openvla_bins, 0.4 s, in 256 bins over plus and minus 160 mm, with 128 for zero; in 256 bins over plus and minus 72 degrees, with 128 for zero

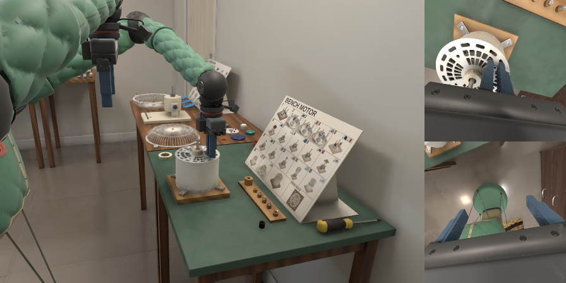R -228 -103 744, -3 94 35, 22 35 -91, 110. L -4 35 1046, -2 94 35, 37 33 -87, 8. Camera 540, 3 -94 -35

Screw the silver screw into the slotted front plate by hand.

128 128 128 128 128 128 255 128 127 128 126 207 158 0
